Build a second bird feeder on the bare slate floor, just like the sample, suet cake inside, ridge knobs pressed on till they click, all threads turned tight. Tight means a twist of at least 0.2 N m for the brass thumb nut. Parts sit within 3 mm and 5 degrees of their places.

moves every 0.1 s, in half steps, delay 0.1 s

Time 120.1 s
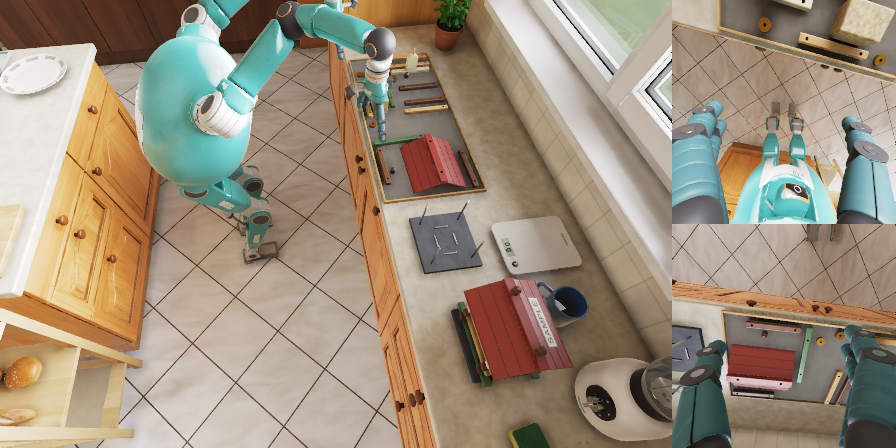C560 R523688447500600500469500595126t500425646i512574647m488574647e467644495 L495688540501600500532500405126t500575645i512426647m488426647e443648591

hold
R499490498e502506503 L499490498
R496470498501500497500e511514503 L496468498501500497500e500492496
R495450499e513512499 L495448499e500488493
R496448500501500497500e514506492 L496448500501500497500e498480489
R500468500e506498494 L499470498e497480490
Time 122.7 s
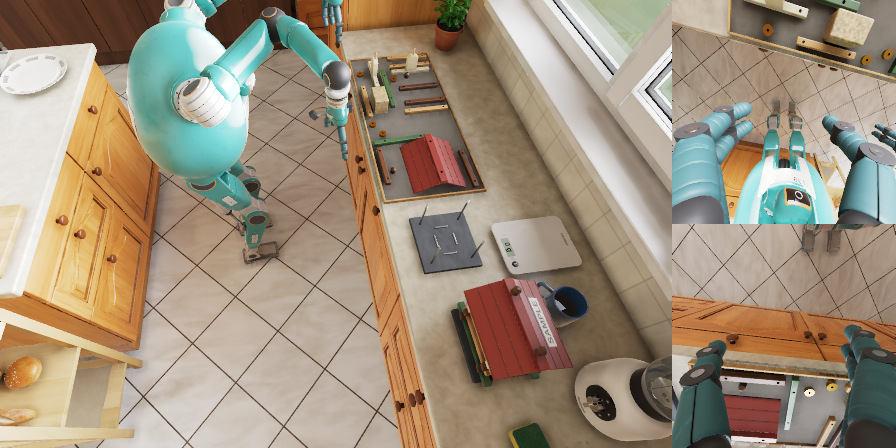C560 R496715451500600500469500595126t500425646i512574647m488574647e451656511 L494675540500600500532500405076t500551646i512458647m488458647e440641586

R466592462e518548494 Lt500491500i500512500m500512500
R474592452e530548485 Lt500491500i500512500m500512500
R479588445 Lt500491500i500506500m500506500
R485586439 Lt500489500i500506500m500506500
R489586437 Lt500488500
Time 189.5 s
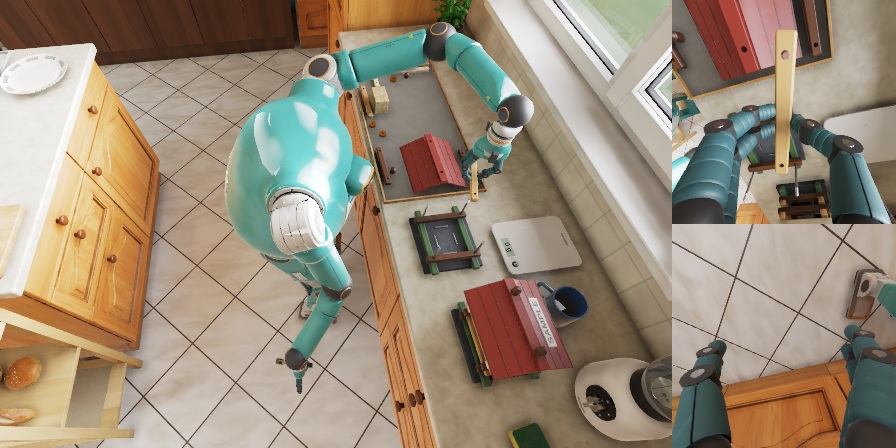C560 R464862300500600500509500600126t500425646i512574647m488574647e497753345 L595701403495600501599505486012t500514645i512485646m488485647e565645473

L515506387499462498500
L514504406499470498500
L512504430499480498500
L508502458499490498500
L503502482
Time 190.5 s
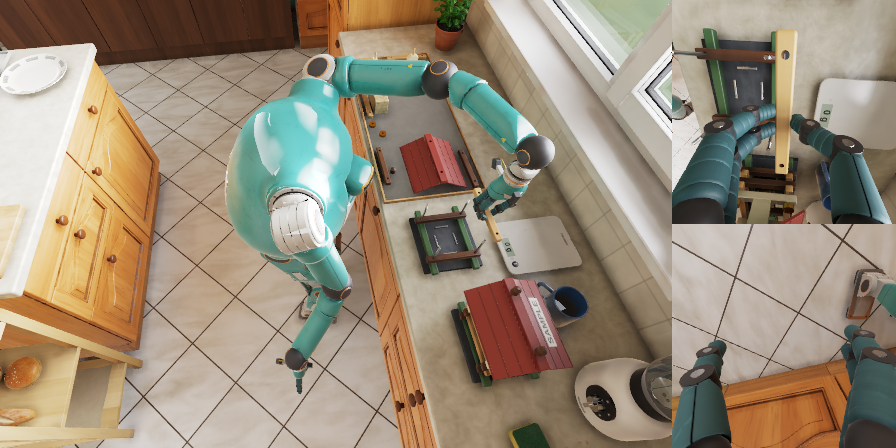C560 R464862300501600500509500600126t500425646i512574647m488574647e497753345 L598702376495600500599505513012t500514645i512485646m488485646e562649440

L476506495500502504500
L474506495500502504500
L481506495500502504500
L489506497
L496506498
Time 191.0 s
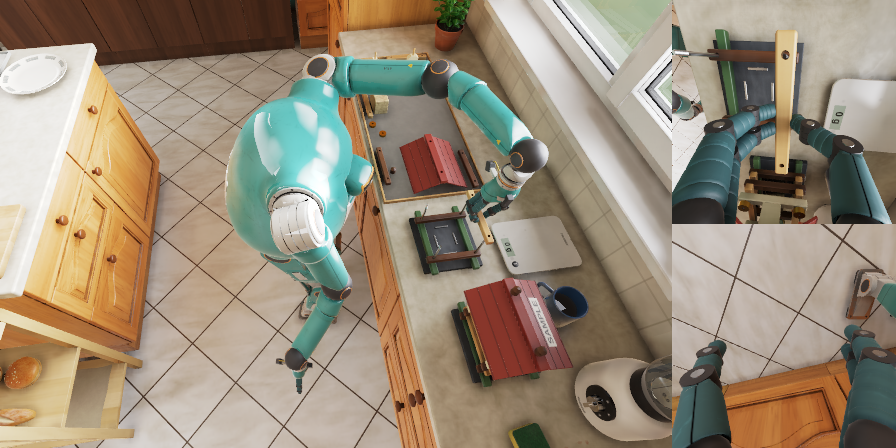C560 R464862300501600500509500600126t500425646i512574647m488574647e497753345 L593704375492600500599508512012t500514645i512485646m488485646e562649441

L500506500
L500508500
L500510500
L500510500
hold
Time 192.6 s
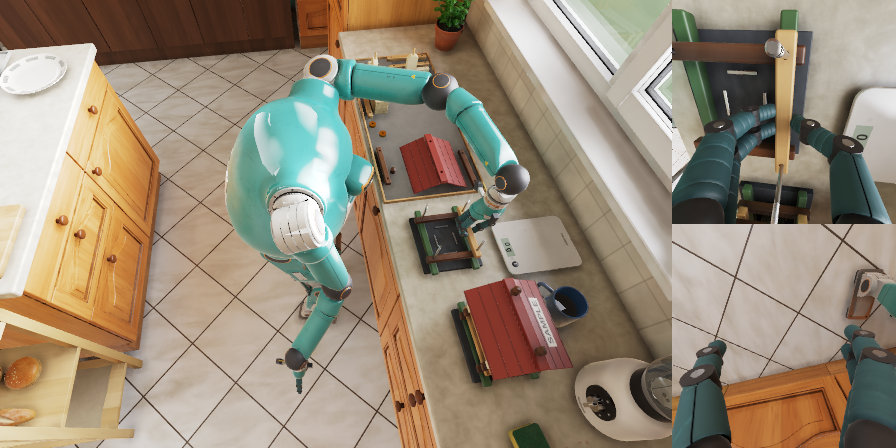C560 R464862300501600500509500600126t500425646i512574647m488574647e497753345 L593724375491600499599509512011t500514645i512485646m488485646e565660442

hold
Lt500484493i500516493m500516493
L500502500t500494498i500505498m500506498
Lt500501500i500499500m500499500
Lt500502500i500498500m500498500
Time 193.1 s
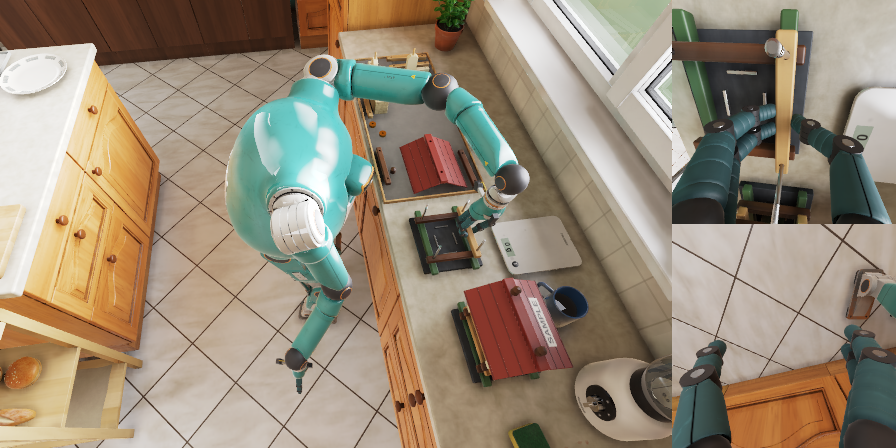C560 R464862300501600500509500600126t500425646i512574647m488574647e497753345 L593724375491600499599509512012t500515645i512485646m488485646e565660442

Lt500503500i500497500m500497500
Lt500504500i500496500m500496500
Lt500506500i500494500m500494500
Li500496500m500496500
hold
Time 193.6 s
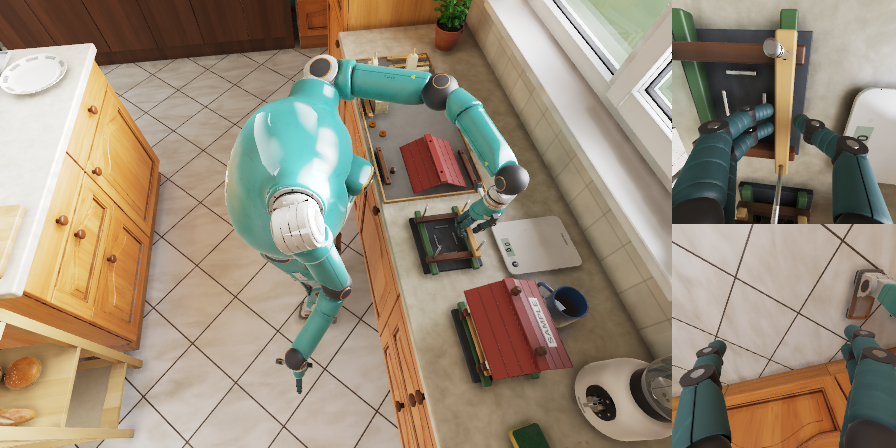C560 R464862300501600500509500600126t500425646i512574647m488574647e497753345 L593724375491600499599509512023t500520645i512480646m488480647e565660442

hold
L500494500t500501500
L500472500
L500446504500502500500
L499422522500504500500
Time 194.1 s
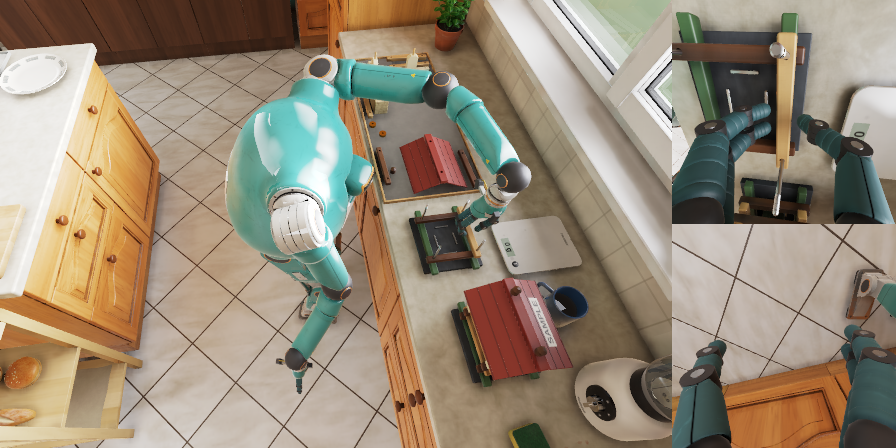C560 R464862300501600500509500600126t500425646i512574647m488574647e497753345 L593720375491600499599509512028t500523645i512477646m488478647e565659442

L495412547500508500500
L493422578500516500500
L488440607500524500500e503454605
L487452621501526502500
L487456624501528502500
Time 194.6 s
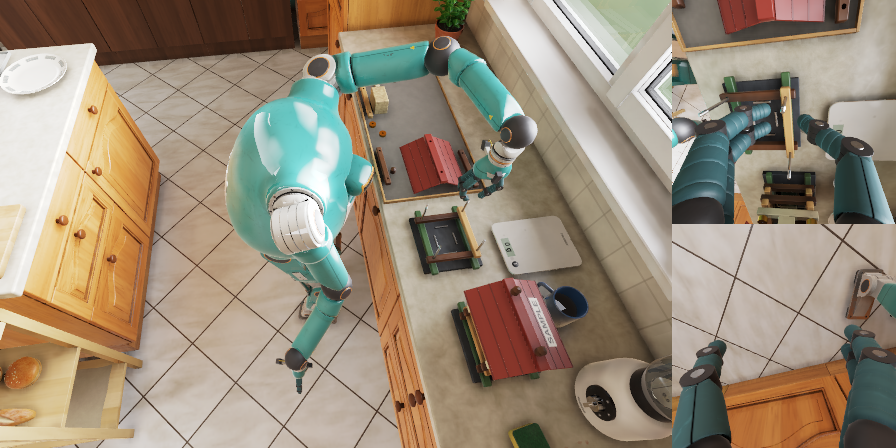C560 R464862300501600500509500600126t500425646i512574647m488574647e496753345 L591700395492600500600508498029t500524645i512477646m488478647e565646460

L487464624501528502500
L489464624500528500500
L493468627500528500500
L499472628500528500500
L504480630501528502500
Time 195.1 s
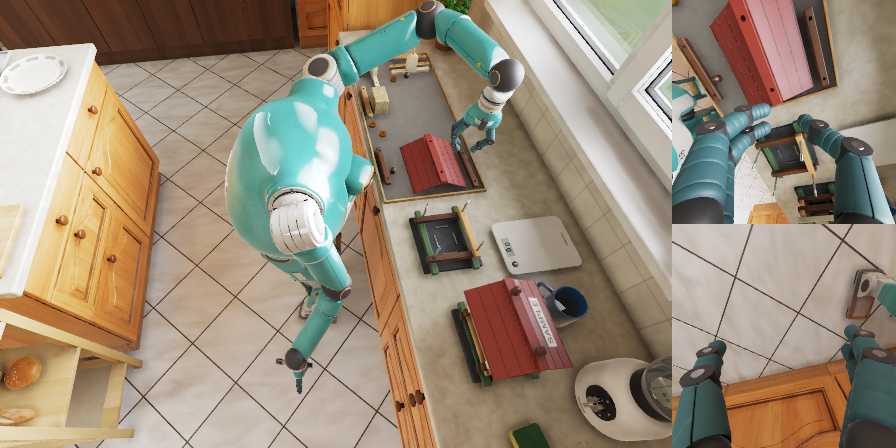C560 R464862300501600500509500600126t500425646i512574647m488574647e496752345 L589691429493600502596507472029t500524645i512477646m488478647e560641491

L508484629501528502500
L510488628500528500500e451502579
L512488627502526499500e447500572
L510490628502526499500e446504566
L507490630500528500500
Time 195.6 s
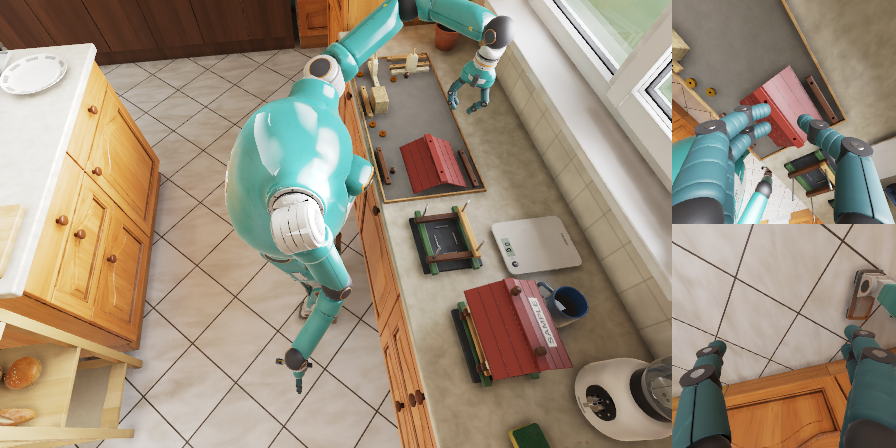C560 R464862300501600500509500600126t500425646i512574647m488574647e497753345 L592687464494600504585507448029t500524645i512477646m488478647e548642515

L495496630500528500500
L485498629499528498500
L471500626499528498500
L463504623502528499500
L459508624502528499500
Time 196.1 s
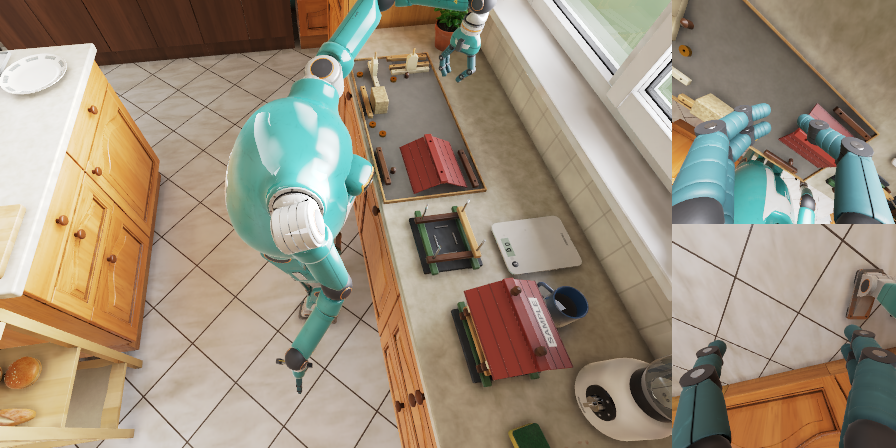C560 R464862300501600500509500600126t500425646i512574647m488574647e497753345 L589686499496600504569506428029t500524645i512477646m488478647e530644532

L458508622500528500500
L458510622500528500500
L461512623500528500500
L468518623500528500500
L474524626500528500500
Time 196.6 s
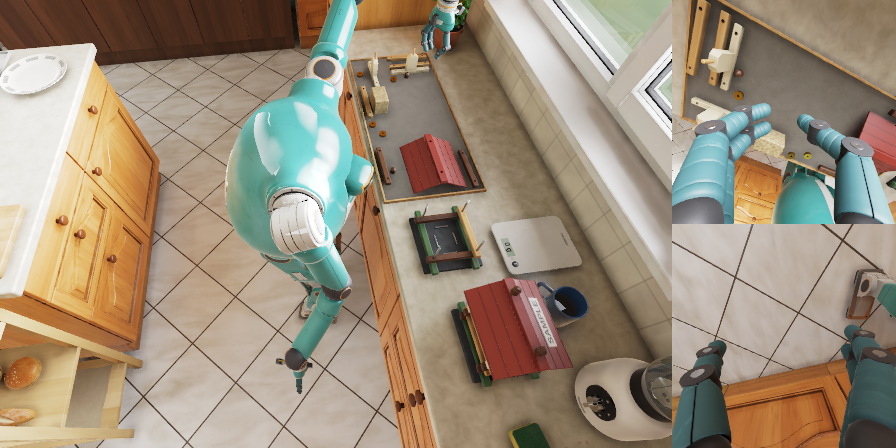C560 R464862300501600500509500600126t500425646i512574647m488574647e496753345 L578689533497600505548505413029t500524645i512477646m488478647e509646542

L479530626500528500500
L483532626502528499500
L485534625502528499500
L487538624502528499500
L488550618499528498500
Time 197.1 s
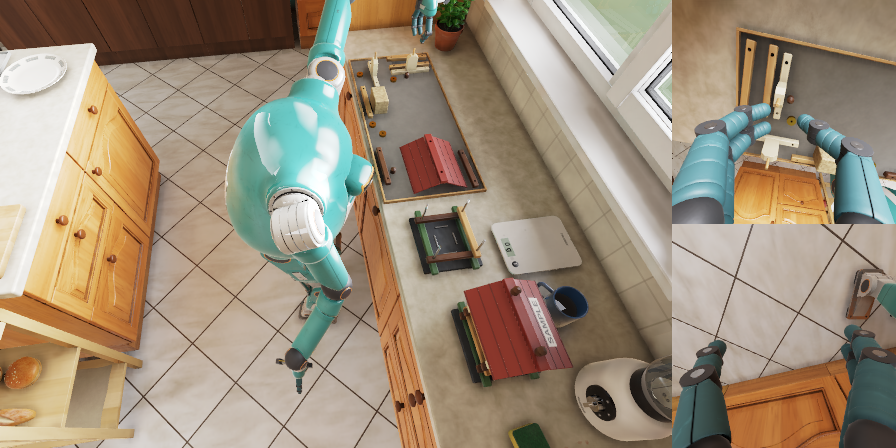C560 R464862300501600500509500600126t500425646i512574647m488574647e497753345 L573697567498600505525505403029t500524645i512477646m488478647e503647544

L488564607500528500500
L492582574502522499500
L496592541502514499500e522516499
L498582517
L502558503
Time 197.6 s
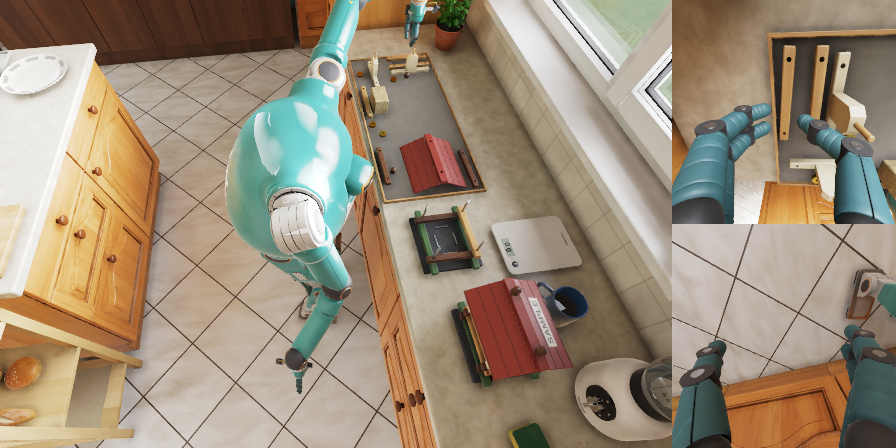C560 R464862300501600500509500600126t500425646i512574647m488574647e497753345 L571717588499600504506504400029t500524645i512477646m488478647e510652543

L500534500
hold
hold
hold
hold
L495516496514500501500
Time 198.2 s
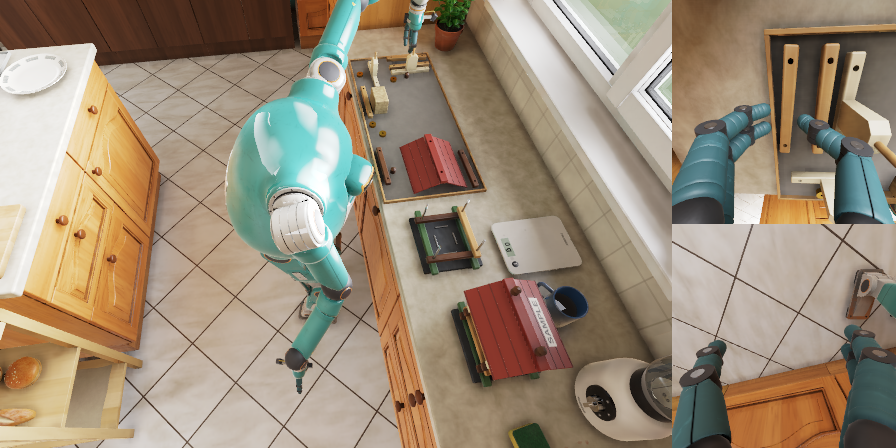C560 R464862300501600500509500600126t500425646i512574647m488574647e497752345 L571723588499600505506505400029t500524645i512477646m488478647e511653544

L493530492526500501500
L494536490523500500500
L496536493514500501500
L497530499507500500500
L498522501
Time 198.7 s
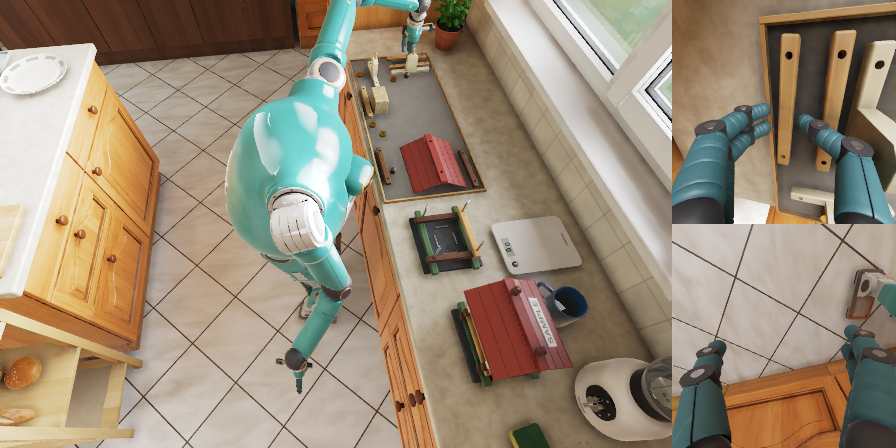C560 R464862300501600500509500600126t500425646i512574647m488574647e496753345 L570731587499598521506521402029t500524645i512477646m488478647e506652544

L500512500
hold
hold
L500502500t500496500i500504500m500505500
hold
Li500504500m500505500
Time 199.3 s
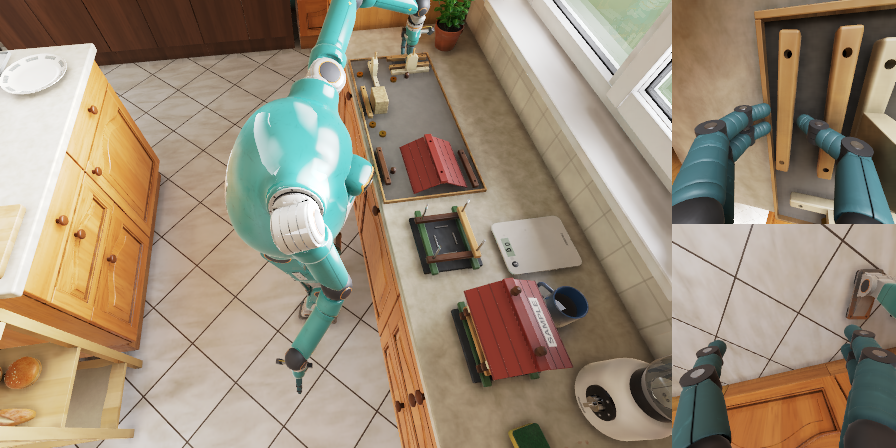C560 R464862300501600500509500600126t500425646i512574647m488574647e496752345 L570733587499598521506521402027t500523645i512478646m488479647e507652545

Lt500496500i500504500m500505500
Lt500496500i500504500m500505500
Lt500496501i500504501m500506500
Lt500496500i500504500m500506499
Lt500501500i500499500m500507499
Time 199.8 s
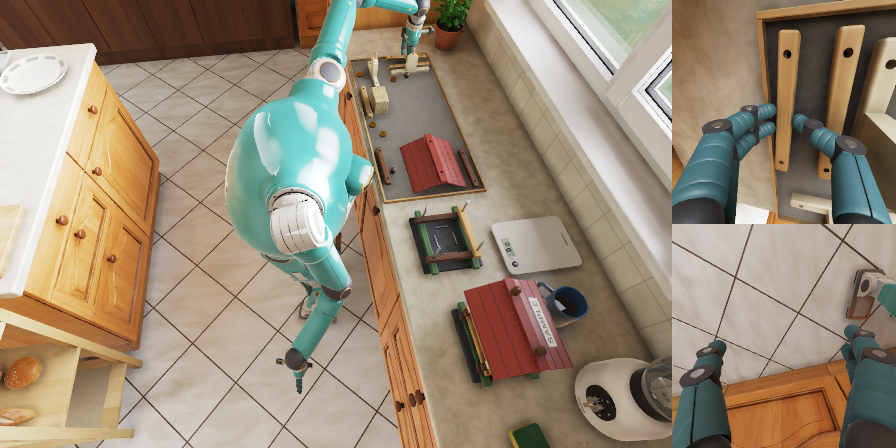C560 R464862300501600500509500600126t500425646i512574647m488574647e497752345 L570733588499598522506522403016t500517645i512483647m488483647e507652545

Lm500508499
Lt500490496i500509497m500508497
Lt500479491i500516494m500514494
Lt500472486i500520491m500519490
L500490500t500474487i500519492m500519491
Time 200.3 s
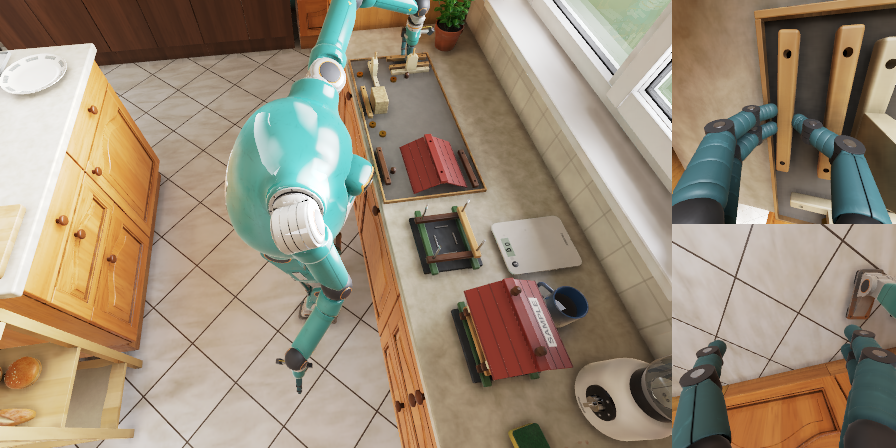C560 R464862300501600500509500600126t500425646i512574647m488574647e496753345 L570733587499598521506521402013t500516645i512485646m488486647e507652545

L500468500
L502440499
L501416495
L501402478500496500500
L503398450498490501500
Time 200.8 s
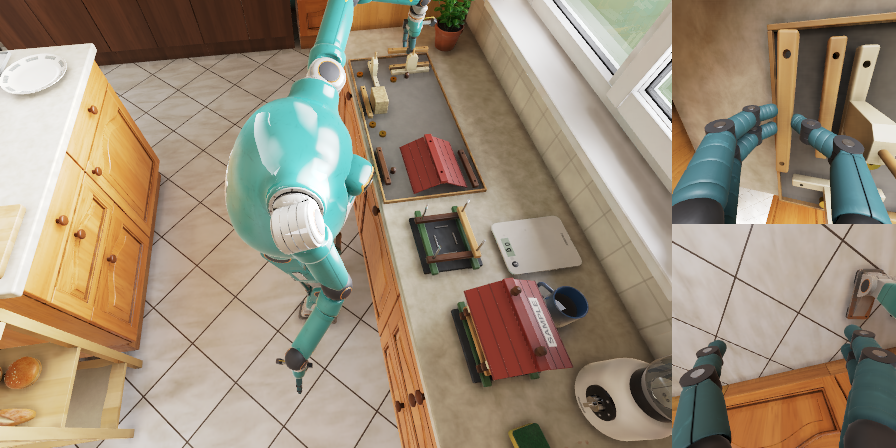C560 R464862300501600500509500600126t500425646i512574647m488574647e497753345 L570722587499598521506521402012t500515645i512486646m488486647e504650545

L503412417498482501500
L505434393498476501500
L505450381496472500500
L506458376496472500500
L508460375496472500500
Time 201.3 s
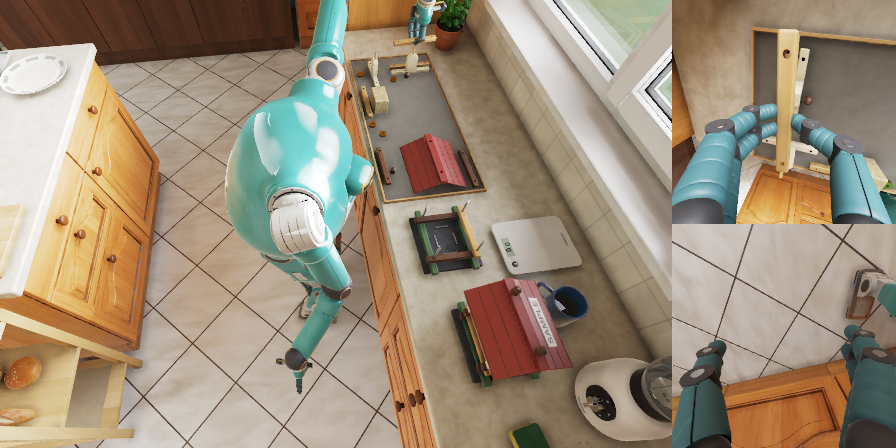C560 R464862300501600500509500600126t500425646i512574647m488574647e496753345 L570700564496598519523520405012t500515645i512486646m488486647e498646544

L511462373496472500500
L519468373496470500500
L530474373496472500500
L541478376496472500500e580500479
L549484378496472500500e585496471
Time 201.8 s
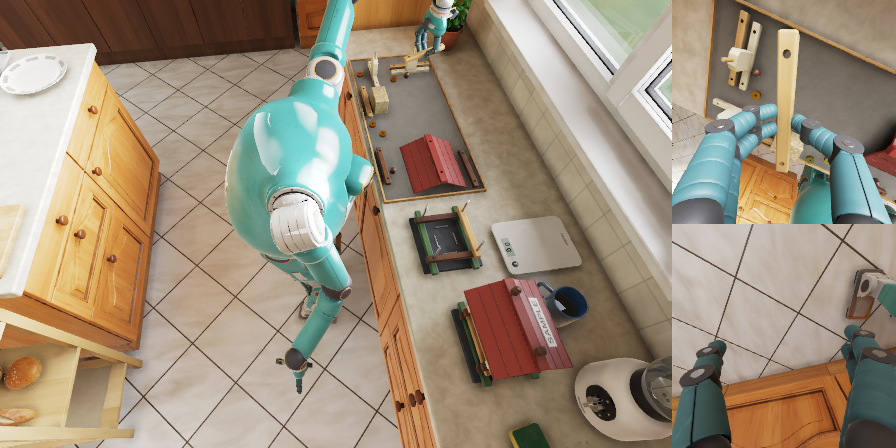C560 R464862300501600500509500600126t500425646i512574647m488574647e497752345 L574690530493599516547517414012t500515645i512486646m488486647e508646542

L553486381497472499500e591494461
L554488383497472499500
L551488382497472499500
L547488378496472498500
L533492374498472497500
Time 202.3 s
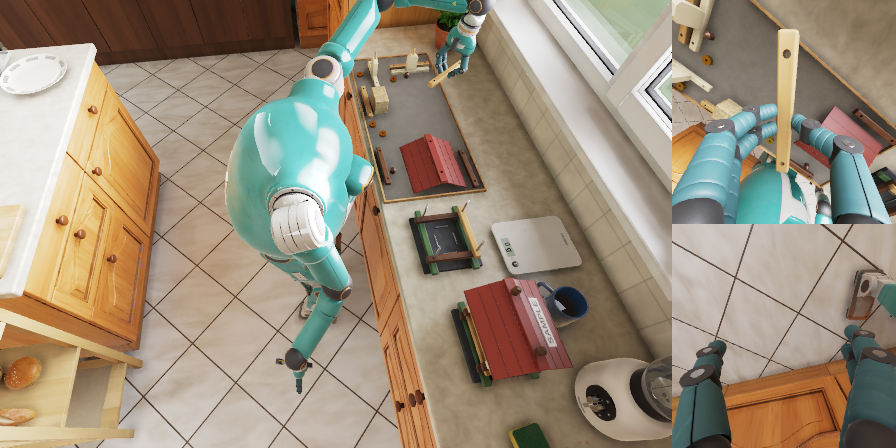C560 R464862300501600500509500600126t500425646i512574647m488574647e497753345 L587686497490599511568515428012t500515645i512486646m488486647e532645531

L516496373498472497500
L501500372496472498500e552488442
L490502372496472498500e545484442
L483504371499472498500
L481508372499472498500
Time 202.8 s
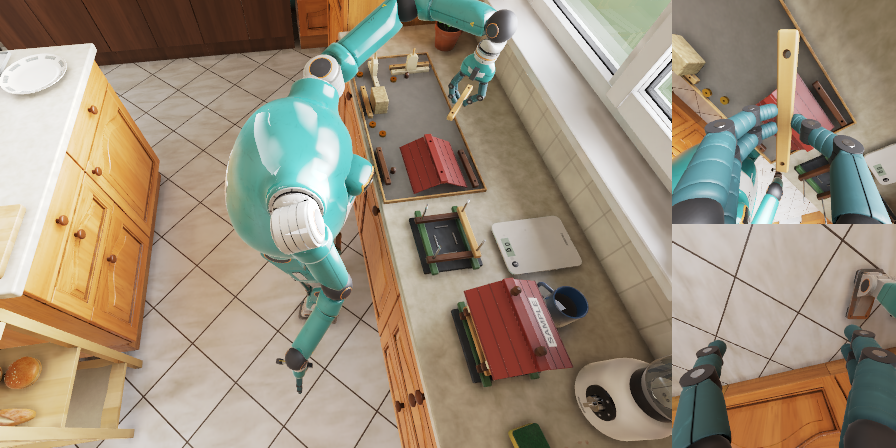C560 R464862300501600500509500600126t500425646i512574647m488574647e497752345 L590685462491599506585511448012t500515645i512486646m488486647e548642514

L483504371498472497500
L481504372498470497500
L478508371498470497500
L476514372498472497500
L473520374499472498500e523490408
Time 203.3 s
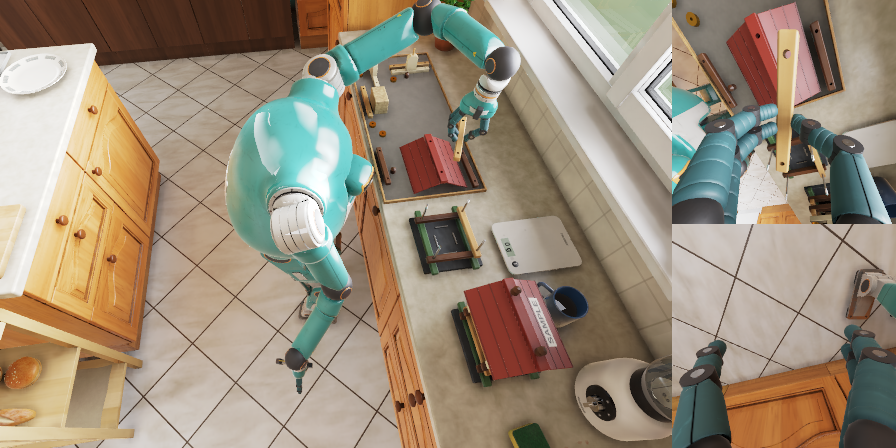C560 R464862300501600500509500600126t500425646i512574647m488574647e497752345 L584687427492600503596509473012t500515645i512486646m488486647e559641493

L468526378499472498500
L464530380498472497500
L464536380498472497500
L466536386498474497500
L466532395498476497500
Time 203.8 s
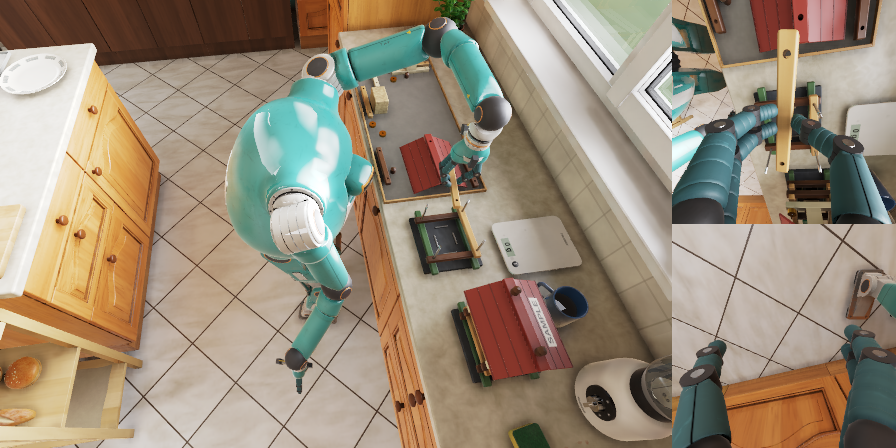C560 R464862300500600500509500600126t500425646i512574647m488574647e496752345 L575695394494600501600506498012t500515645i512486646m488486647e564640466

L472526412499480498500
L480520433499488498500i500520491
L487512459499494498500
L494504482
hold
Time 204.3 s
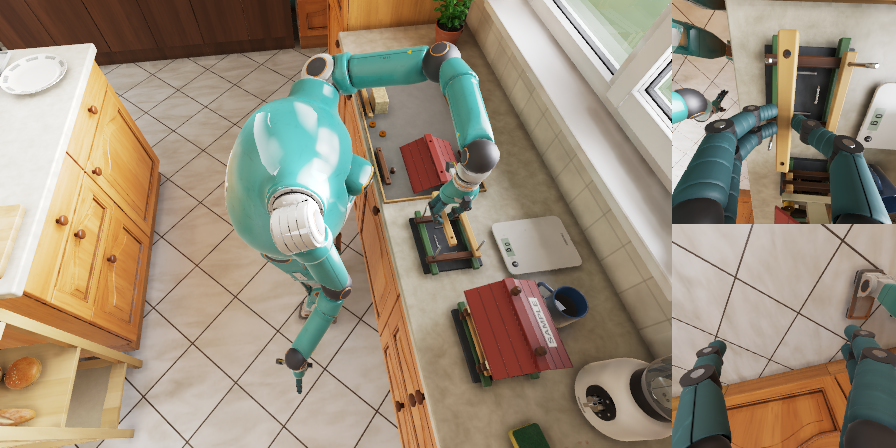C560 R464862300501600500509500600126t500425646i512574647m488574647e496752345 L568701372496600500599504513012t500515645i512486646m488486647e562642447

hold
hold
hold
L489504497500502507500
L478508494500502516500
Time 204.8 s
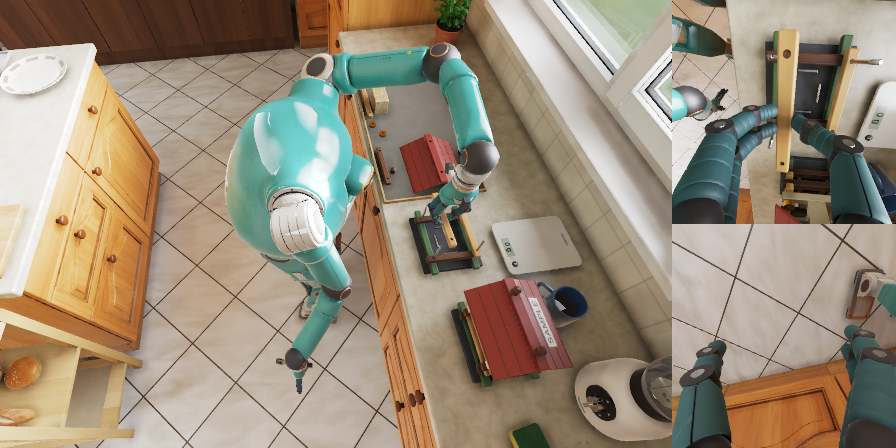C560 R464862300501600500509500600126t500425646i512574647m488574647e496752345 L568701372495600499599505513012t500515645i512486646m488486647e562642447

L478510494498502517500
L484508496498500513500
L492506498500500507500
L496506498
L499508498
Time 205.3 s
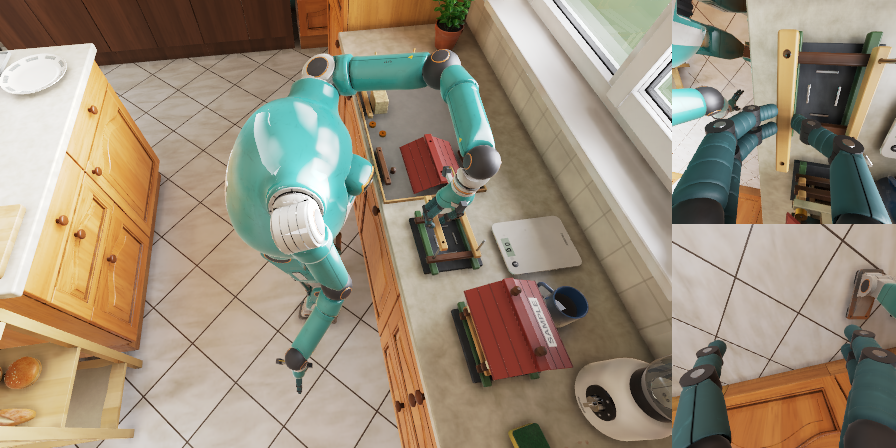C560 R464862300501600500509500600126t500425646i512574647m488574647e496752345 L563703371484599499598516512012t500515645i512486646m488486647e563646446

L500508500
L499510503
L498510501
L500506500
hold
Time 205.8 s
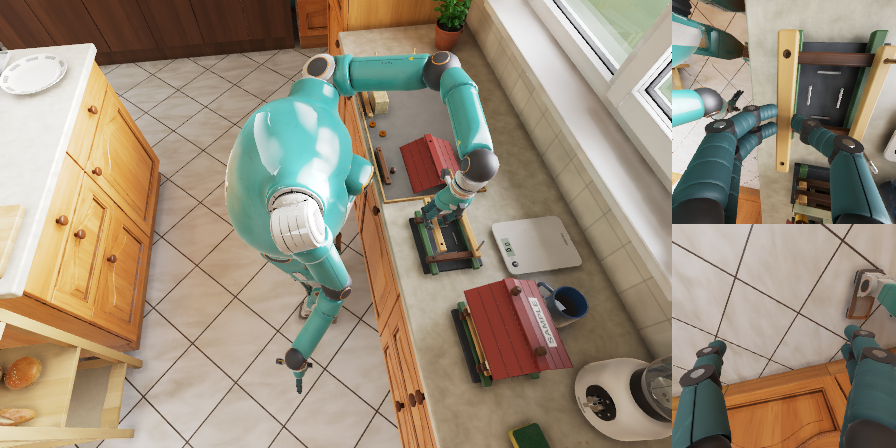C560 R464862300501600500509500600126t500425646i512574647m488574647e496752345 L563706371484599499598516512012t500515645i512486646m488486647e563647446

hold
L500524500
L500548500
L500564500
L500564500
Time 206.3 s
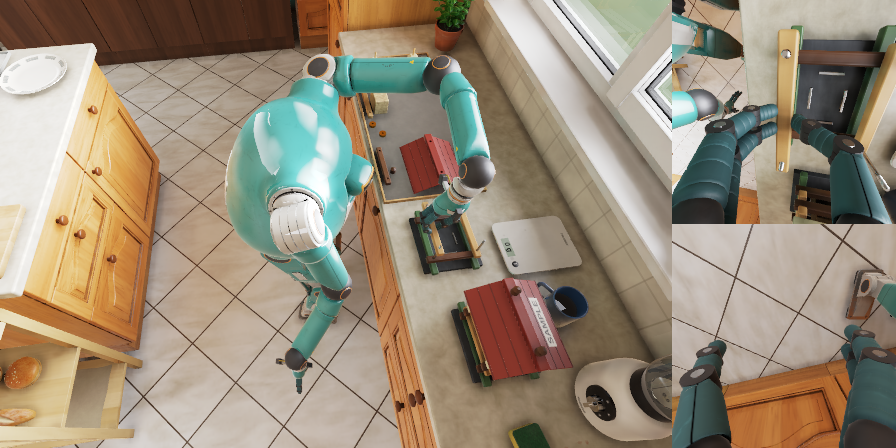C560 R464862300500600500509500600126t500425646i512574647m488574647e496752345 L563713371484599499598516512012t500515645i512486646m488486647e564650446

L500554500
L500540500
L500522500
hold
hold
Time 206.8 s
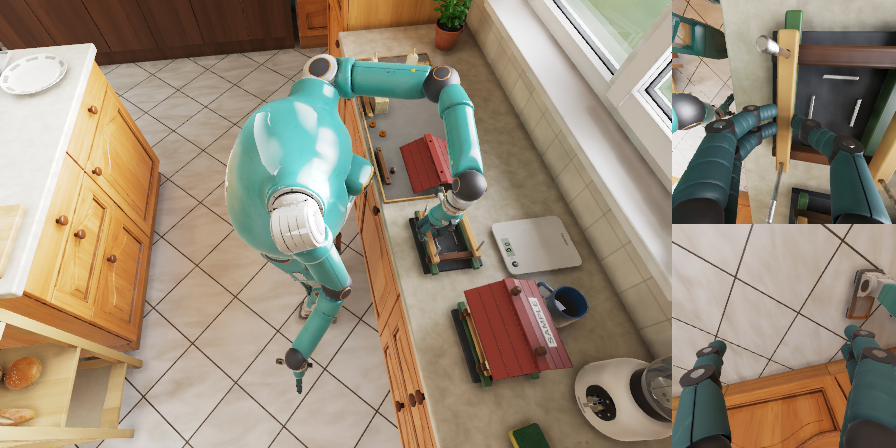C560 R464862300501600500509500600126t500425646i512574647m488574647e496752345 L563724371484599499598516512012t500515645i512486646m488486647e565656445

Lt500487495i500511496m500510496
Lt500499500i500501500m500501500
Lt500501500i500499500m500499500
Lt500503500i500497500m500498500
Lt500503500i500497500m500497500
Lt500503500i500497500m500496500
hold
Lt500502500m500497500
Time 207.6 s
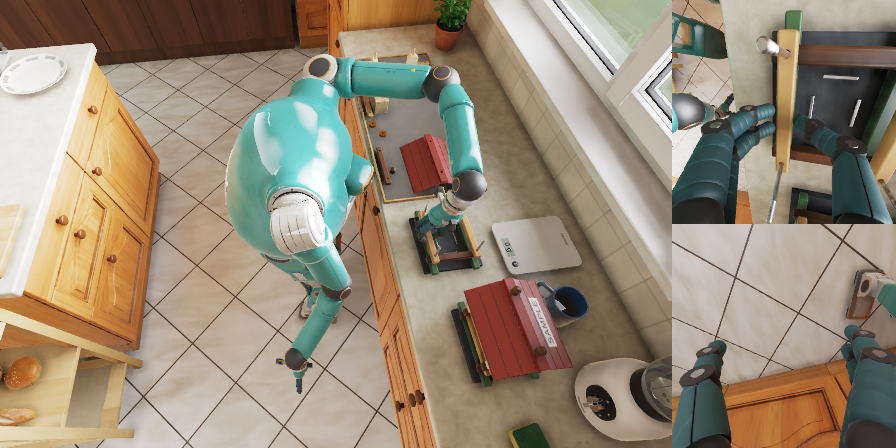C560 R464862300501600500509500600126t500425646i512574647m488574647e496752345 L563724371484599499598516512020t500519646i512482647m488482647e565656445

Li500499500
Li500499500m500499499
L502488499
L502464499
L504438507
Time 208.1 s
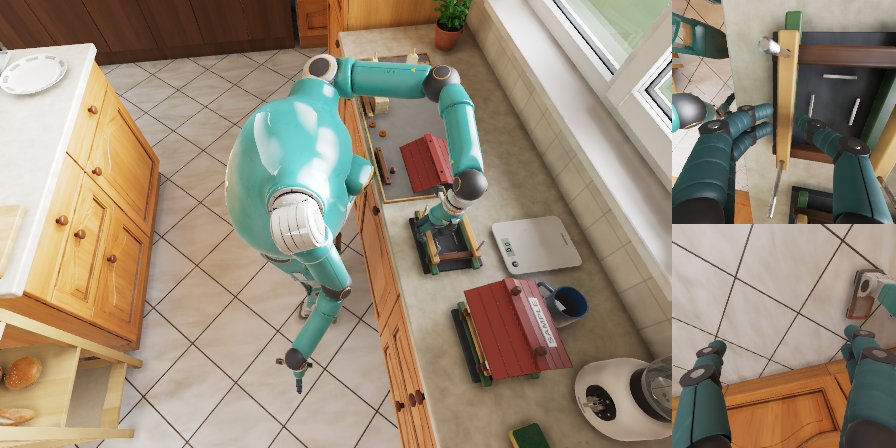C560 R464862300501600500509500600126t500425646i512574647m488574647e496752345 L563722371484599499598516512024t500521646i512480647m488480646e565656445

L512420521
L527422547501500497500
L543444577501498497500
L555470598501498497500
L560490606500498496500
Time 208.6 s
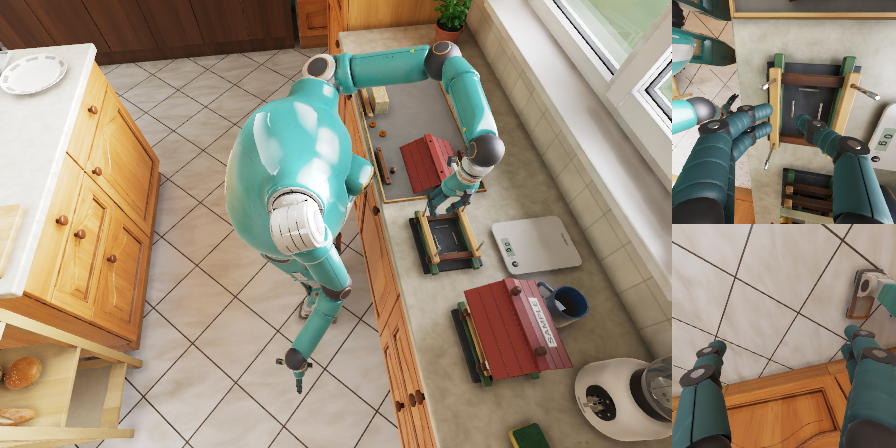C560 R464862300501600500509500600126t500425646i512574647m488574647e496752345 L571704383486599499598514513024t500521646i512480647m488479646e565646455

L560504606501498495500
L559514605501500495500
L561522604501500495500
L559530605502498496500
L557538601502498496500
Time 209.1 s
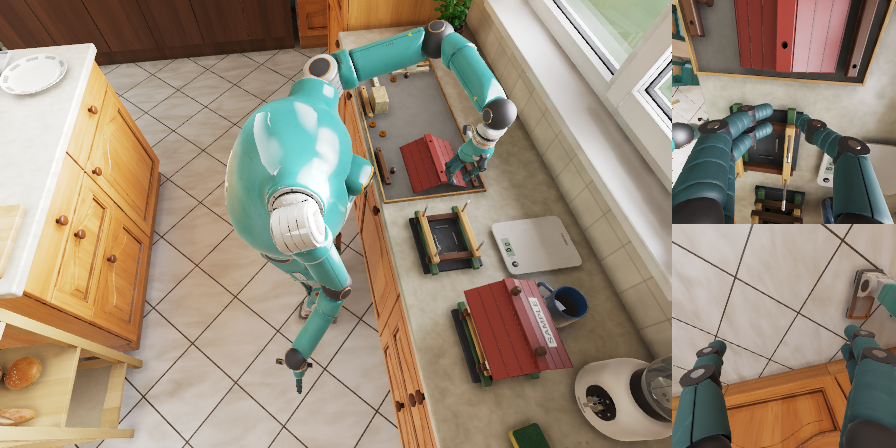C560 R464862300501600500509500600126t500425646i512574647m488574647e496752345 L588707412491600499599509514024t500521646i512480647m488479646e565647480

L555546598501498495500
L551550591501498495500e487520556
L547550581501500495500e488518547
L538544566500500496500e490518534
L528534548e492518526
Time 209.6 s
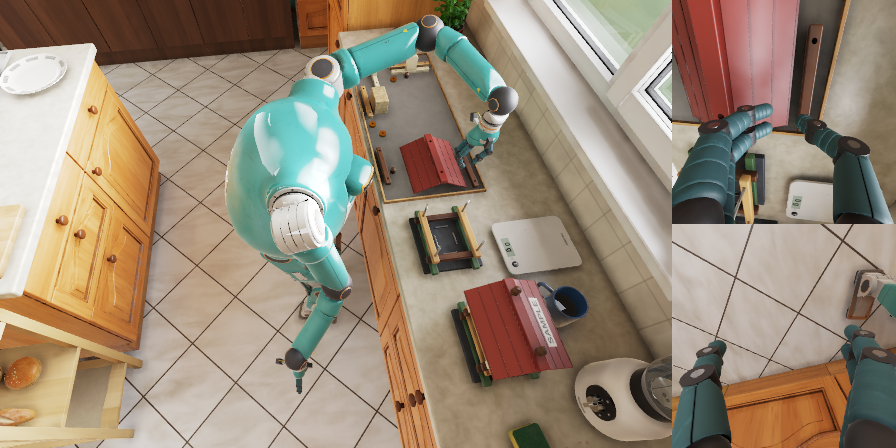C560 R464862300500600500509500600126t500425646i512574647m488574647e497753345 L602720436495600499599505515024t500521646i512480647m488479646e562653496

L517518529
L507512512502500499500
hold
hold
hold
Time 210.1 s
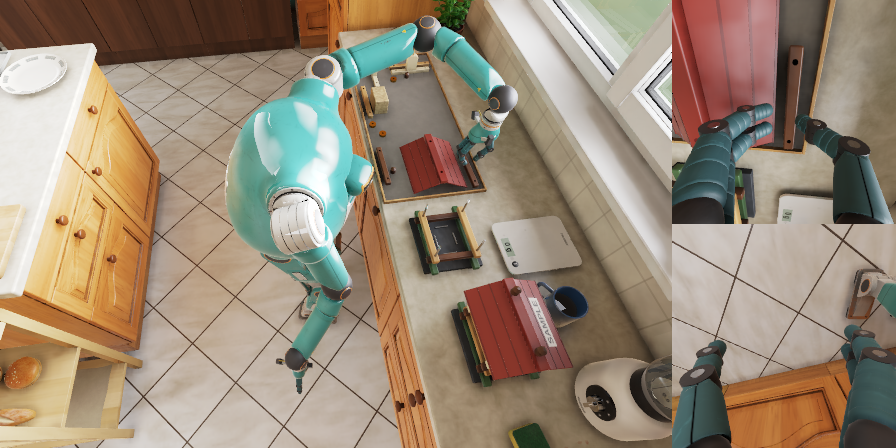C560 R464862300501600500509500600126t500425646i512574647m488574647e497753345 L605723441496600499599504515024t500521646i512480647m488479646e561656499

L505518501
L512534500
L510538501
L507532500
L503528501500498500500
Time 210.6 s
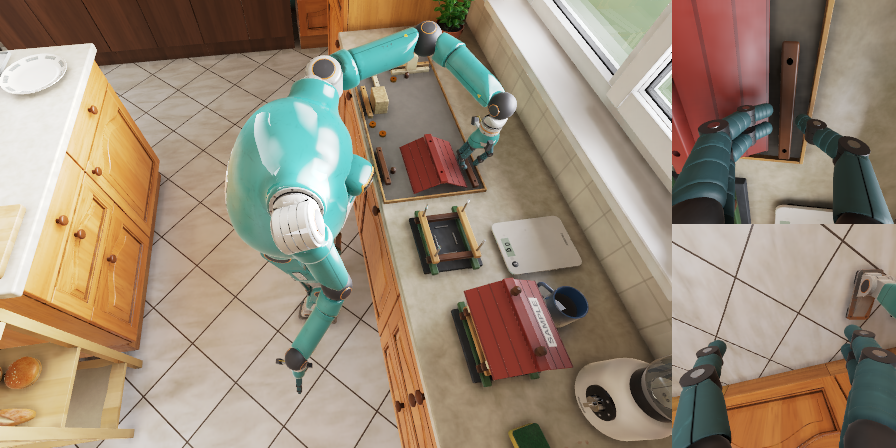C560 R464862300500600500509500600126t500425646i512574647m488574647e496753345 L607730441496600500599504515024t500521646i512480647m488479646e562659498

L500520500
L500510500
hold
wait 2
Lt500495500i500505500m500504500
hold
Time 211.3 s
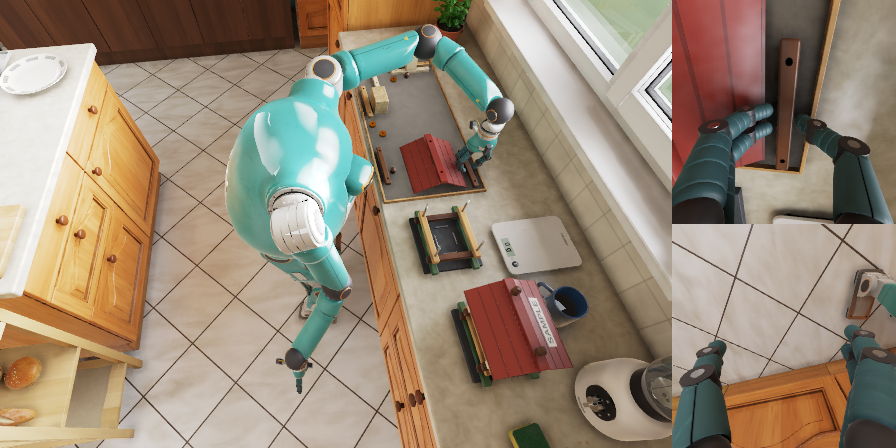C560 R464862300501600500509500600126t500425646i512574647m488574647e497753345 L607733441496600500599504516024t500521646i512480647m488479646e563661498

Lt500495500i500505500m500504500
Lt500494500i500505500m500504500
Lt500499500i500501500m500504500
Lm500501500
Lt500489496i500508497m500506498
Lt500480491i500515494m500513495
Lt500473486i500521491m500519492
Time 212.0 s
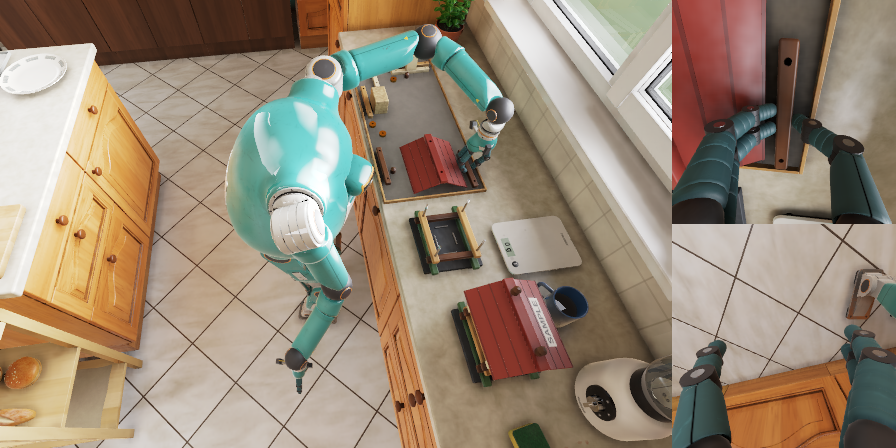C560 R464862300501600500509500600126t500425646i512574647m488574647e497753345 L607733441496600500599504516014t500516646i512484647m488484647e563661498

Lt500475487
L499490498m500520491
L498470497
L491454484500512500500
L477448465500534500500
